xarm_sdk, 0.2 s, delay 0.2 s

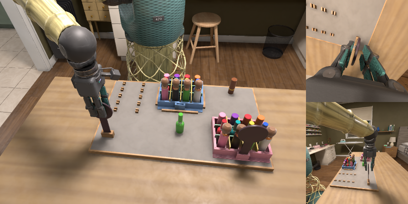R 808 -283 171, 0 0 -100, 96 -27 0, 28. Camera 1295 -151 679, -69 6 -72, 13 99 -5
arm.set_servo_cartesian([808.4, -282.7, 171.1, 180.0, -0.1, 74.1])
arm.set_gripper_position(212)

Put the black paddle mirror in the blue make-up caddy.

arm.set_servo_cartesian([808.0, -282.6, 170.6, 180.0, -0.1, 74.4])
